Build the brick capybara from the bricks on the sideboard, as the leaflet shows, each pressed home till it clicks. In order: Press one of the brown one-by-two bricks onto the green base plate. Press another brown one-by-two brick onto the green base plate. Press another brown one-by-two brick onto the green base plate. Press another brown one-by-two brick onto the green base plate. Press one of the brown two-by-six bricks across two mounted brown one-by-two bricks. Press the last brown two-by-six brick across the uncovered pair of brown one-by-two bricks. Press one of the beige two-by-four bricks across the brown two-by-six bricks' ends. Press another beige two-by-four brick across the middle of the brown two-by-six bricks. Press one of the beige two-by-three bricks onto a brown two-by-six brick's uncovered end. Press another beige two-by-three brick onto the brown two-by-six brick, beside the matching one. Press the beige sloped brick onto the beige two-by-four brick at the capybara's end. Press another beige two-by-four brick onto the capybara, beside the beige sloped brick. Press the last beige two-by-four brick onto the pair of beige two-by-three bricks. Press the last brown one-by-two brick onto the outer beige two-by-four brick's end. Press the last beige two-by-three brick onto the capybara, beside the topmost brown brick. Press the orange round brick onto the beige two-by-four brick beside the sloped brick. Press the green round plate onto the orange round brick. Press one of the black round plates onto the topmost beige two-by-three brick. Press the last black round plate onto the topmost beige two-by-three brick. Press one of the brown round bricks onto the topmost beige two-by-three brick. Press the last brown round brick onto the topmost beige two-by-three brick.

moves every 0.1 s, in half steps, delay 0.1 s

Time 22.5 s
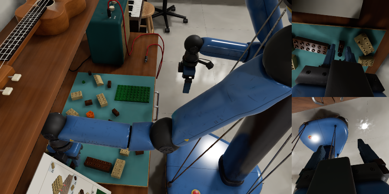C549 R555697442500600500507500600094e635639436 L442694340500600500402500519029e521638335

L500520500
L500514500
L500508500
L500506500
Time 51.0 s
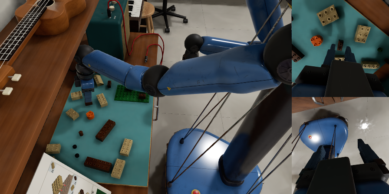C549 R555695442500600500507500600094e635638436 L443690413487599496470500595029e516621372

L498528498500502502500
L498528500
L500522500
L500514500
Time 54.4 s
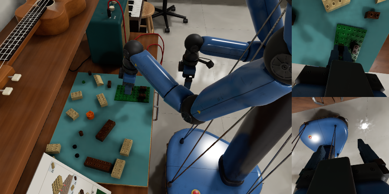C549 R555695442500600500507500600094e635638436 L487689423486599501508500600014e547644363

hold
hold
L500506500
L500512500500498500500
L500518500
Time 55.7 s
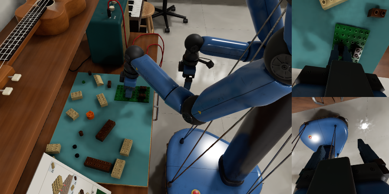C549 R555695442500600500507500600094e635637436 L487695423486599501508500600014e548644363

L500512500
L500514500
L500518500
hold
hold
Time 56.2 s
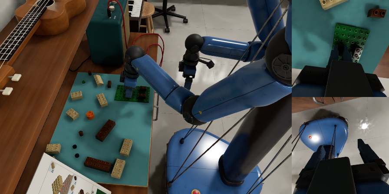C549 R556695442500600500507500600094e635637436 L487695423485599501507500600014e548644363

L500514500
L500508500
hold
hold
hold
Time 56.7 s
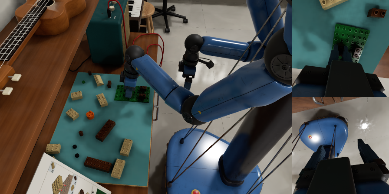C549 R555695442500600500507500600094e635638436 L487695423485599501507500600014e548644363

L500510500
L500512500
L500516500
L500520500
L500522500
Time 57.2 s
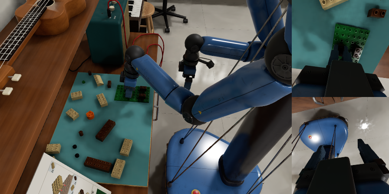C549 R555695442500600500507500600094e635637436 L487695423485599501507500600014e548644363

L500520500
L500514498
L500508498
hold
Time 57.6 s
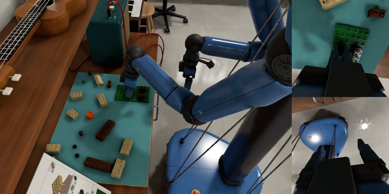C549 R555695442500600500507500600094e635638436 L487695423485599501507500600014e548644363

hold
L500508500
hold
hold
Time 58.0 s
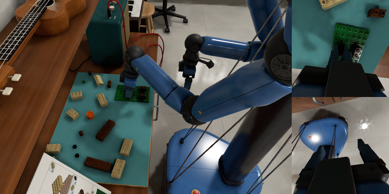C549 R555695442500600500507500600094e635638436 L487695423485599501508500600014e548644363

L498506498
L498504498
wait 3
L500506500
L500510500
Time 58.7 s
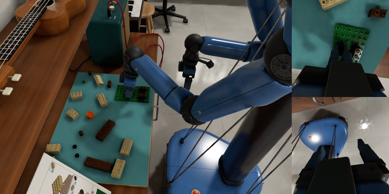C549 R555695442500600500507500600094e635638436 L487696423486599501508500600014e548644363

L500514500
L500512500
hold
hold
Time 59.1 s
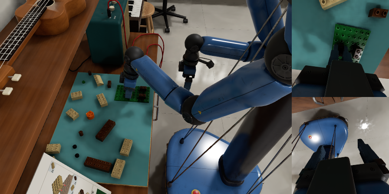C549 R555695442500600500507500600094e635637436 L487696423486599501508500600014e548644363

L500508498
L500504498
L500502498
hold
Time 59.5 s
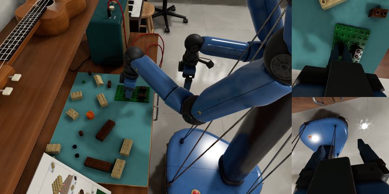C549 R555695442500600500507500600094e635638436 L487696423486599501508500600014e548644363

hold
L500500500500500500531
hold
L500498500
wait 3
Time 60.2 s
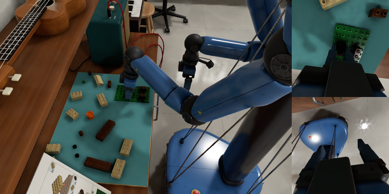C549 R555695442500600500507500600094e635638436 L487696423486599501508500600038e548644363

hold
hold
L500476500
L498454498
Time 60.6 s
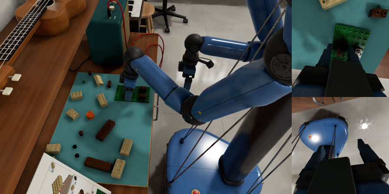C549 R555695442500600500507500600094e635638436 L487696423486599501508500600045e548644363

L496460487
L492476473498502498500
L484492443499504496500
L477502414499506496500
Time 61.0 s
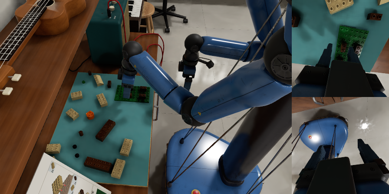C549 R555695442500600500507500600094e635638436 L486688419487599501509500600045e548645362

L470510390499506494500
L466514378499508494500
L466514374499508494500
L466510374497508493500
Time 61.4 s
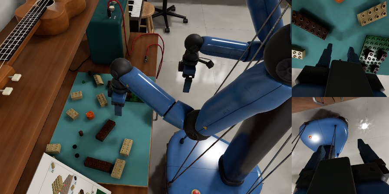C549 R555695442500600500507500600094e635638436 L479690394491600501514500599045e549648351

L464506375497508495500
L464504375499508496500
L466502376499508494500
L466498376497508493500
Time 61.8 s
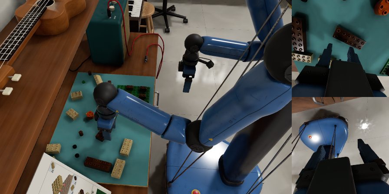C549 R555695442500600500507500600094e635638436 L471692366496600501521500598045e549650342

L467496386497508495500
L471494400497506495500
L480494432
L488494462498502500500
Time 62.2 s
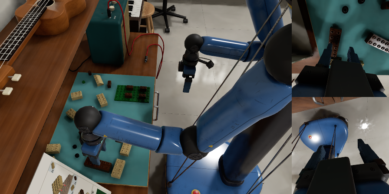C549 R555695442500600500507500600094e635638436 L465691343500600500525500597045e544648336

hold
L498498498
L500500500500500500500
hold
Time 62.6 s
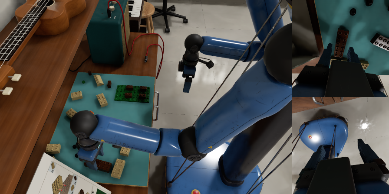C549 R555695442500600500507500600094e635638436 L464690340500600500526500596045e542648334

L500502500
L500518500
L498532500
L498530500
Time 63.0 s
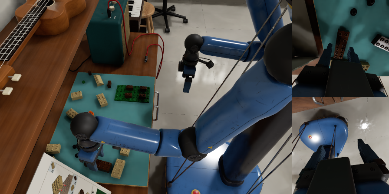C549 R555695442500600500507500600094e635638436 L464693339500600500526500596045e542648334

L500522500
L500514500
L500508500
L500504500
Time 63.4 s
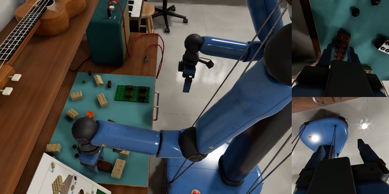C549 R555695442500600500507500600094e635638436 L464698339500600500526500596045e543648334

L502504500
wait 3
L500500500500500500474
hold
hold
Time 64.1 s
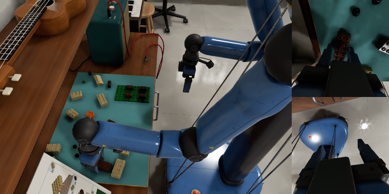C549 R555695442500600500507500600094e635638436 L464698339500600500526500596045e543648334

hold
hold
hold
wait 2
L500486500
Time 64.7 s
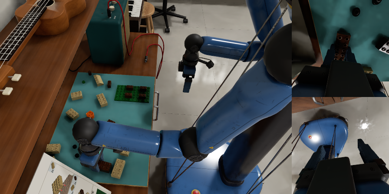C549 R555695442500600500507500600094e635638436 L464698339500600500526500596030e543648334

L500472502
L504466513
L510466528
L520470554500496500500
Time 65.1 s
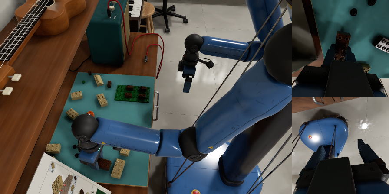C549 R555695442500600500507500600094e635638436 L464692341500600500526500596030e543648335

L528474581500494498500
L535480604500494498500
L539484615500494500500
L543488620500494500500
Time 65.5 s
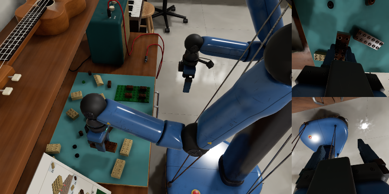C549 R555695442500600500507500600094e635638436 L470688357500600500523500597030e545649339

L543492620502492500500
L543494620502492498500
L541496619502494498500
L540500621502494500500
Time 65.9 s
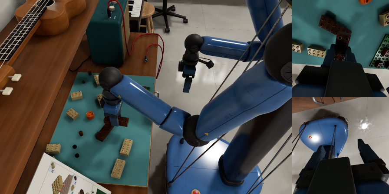C549 R555695442500600500507500600094e635638436 L479686384500600499517501598030e547648347

L540502621502492500500
L540504621502492500500
L541506619500494500500
L538508609500494500500
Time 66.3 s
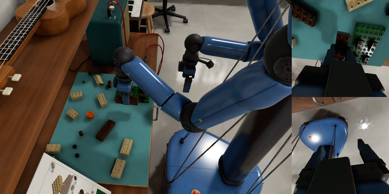C549 R555695442500600500507500600094e635638436 L488686410500600500512500599030e546645358

L532510594502494500500
L520512566
L510510538502498498500
L504506515
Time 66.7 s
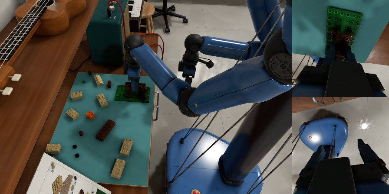C549 R555695442500600500507500600094e635638436 L496689430500600499509501600030e545641369

L501502504
hold
hold
L500504500
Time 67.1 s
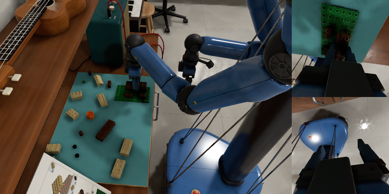C549 R555695442500600500507500600094e635638436 L496689432500600500508500600030e545640370

L498508500
L498508498
L500506500
L500504500500500502500
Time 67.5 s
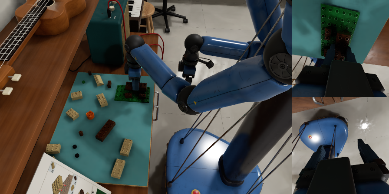C549 R555695442500600500507500600094e635638436 L496691432501600500508500600030e545640370

hold
hold
L500506500
L500512500
L500516500
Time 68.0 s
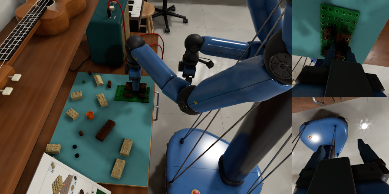C549 R555695442500600500507500600094e635637436 L496691432500600500508500600030e545640370

L500518500
L500516500
hold
L500508500
L500502498
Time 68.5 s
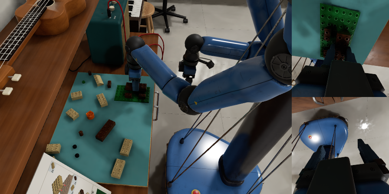C549 R555695442500600500507500600094e635637436 L496692432500600500508500600030e545640370

hold
hold
hold
L500500500500500500540
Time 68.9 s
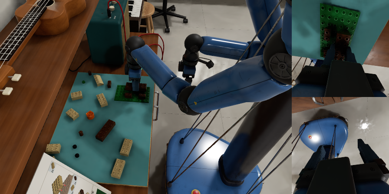C549 R555695442500600500507500600094e635638436 L496692432500600500508500600030e545641370

L500498500500500500540
L500498500500500500540
L500498500500500500540
L502500500500500500540
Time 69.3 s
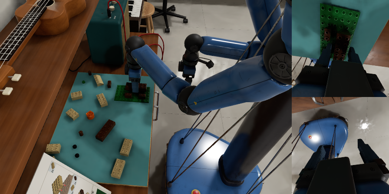C549 R555695442500600500507500600094e635638436 L496692432500600500508500600063e545641370

L500500500500500500530
L500500500
hold
hold
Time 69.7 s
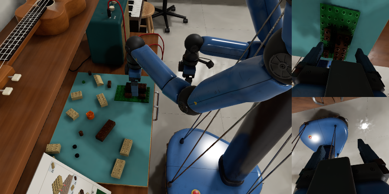C549 R555695442500600500507500600094e635638436 L496692432500600500508500600093e545640370

L491480493500502500500
L478462485500504500500
L459458465500510500500
L442464445500516500500
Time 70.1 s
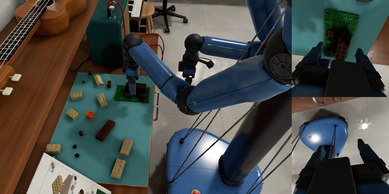C549 R555695442500600500507500600094e635638436 L491685428500600500512500599093e543640369

L437476422500518500500
L439490406498520500500
L449504397498522500500
L458512392500522500500
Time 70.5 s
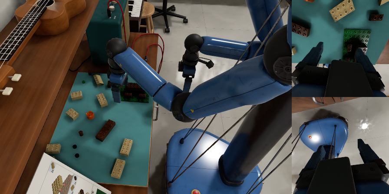C549 R555695442500600500507500600094e635638436 L479682412500600500525500597093e539641363

L464514391500522500500
L466518390498520500500
L467520400498518502500
L466518416500518502500
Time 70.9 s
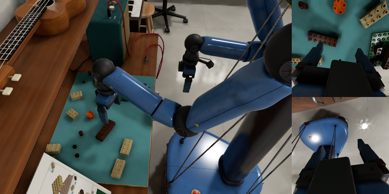C549 R555695442500600500507500600094e635638436 L471686388500600500540500592093e540645352

L476514442500512500500
L487508468498506500500
L494504487
hold
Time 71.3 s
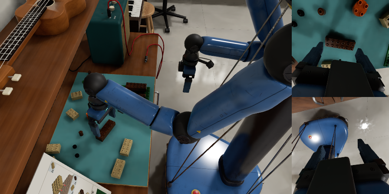C549 R555695442500600500507500600094e635638436 L467689376500600500548500588093e539645347

hold
L500522500
L500542500
L500534500
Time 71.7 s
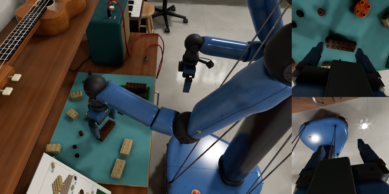C549 R555695442500600500507500600094e635638436 L466694376500600500548500588093e540646347

L500514500
hold
hold
L502502500500500500485
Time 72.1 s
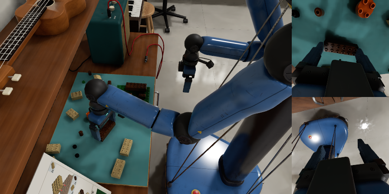C549 R555695442500600500507500600094e635638436 L466695376500600500547500588093e540646346

hold
hold
hold
L500502500
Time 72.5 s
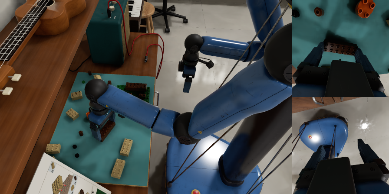C549 R555695442500600500507500600094e635638436 L466695376500600500547500588088e540646346

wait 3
L500488500
L502474502
L506464511500506500500
L515460522500516500500
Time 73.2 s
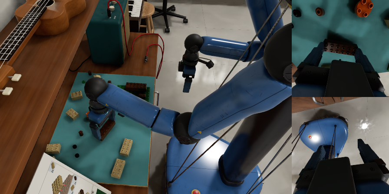C549 R555695442500600500507500600094e635638436 L467693377500600500547500588088e540646347

L529462549500534500500
L544468573500552500500
L557472592500564500500
L563478603500572500500
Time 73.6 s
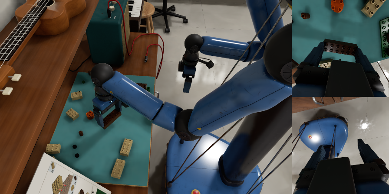C549 R555695442500600500507500600094e635638436 L474684389499600500572501569088e542646352

L565484607500574500500
L563488605500574498500
L558494596500568498500
L550500582502558498500
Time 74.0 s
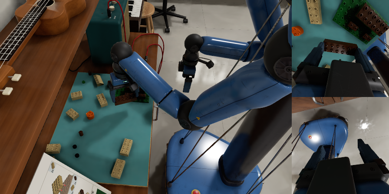C549 R555695442500600500507500600094e635638436 L487681410499600499597501526088e545644359

L536504558502540500500
L520506531500522500500
L508504513
L501502504502502500500
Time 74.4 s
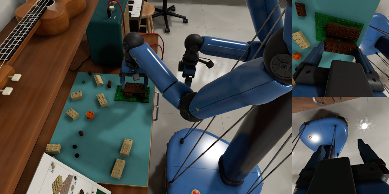C549 R555695442500600500507500600094e635638436 L495682423500600499600500493088e546643365

L500500500
hold
hold
hold
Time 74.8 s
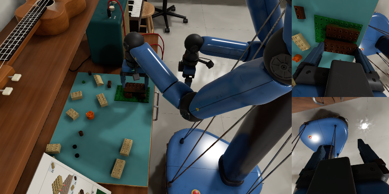C549 R555695442500600500507500600094e635638436 L495682424499600500600501493088e546643365

L500506500
L498512500
L498518500
L500522502
L502520502
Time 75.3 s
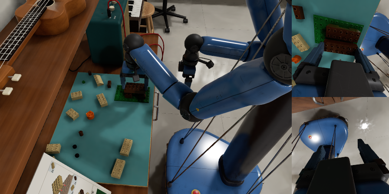C549 R555695442500600500507500600094e635638436 L495684424500600500600500493088e547643365

L502516502
L500512500
L500506500
hold
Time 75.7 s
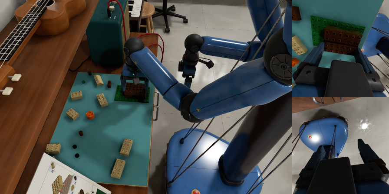C549 R555695442500600500507500600094e635638436 L495688424500600500600500493088e547643364

hold
L500504502
L501504504500500500500
hold
L500502500
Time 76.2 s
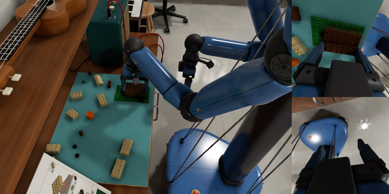C549 R555695442500600500507500600094e635638436 L495688425500600500600500493088e547643365

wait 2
L500506500
L500512500
L500516500
L500518500
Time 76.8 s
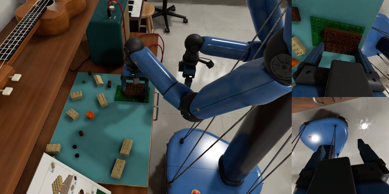C549 R555695442500600500507500600094e635637436 L495689425500600500600500493088e547643365

hold
hold
L500508500
L500502498
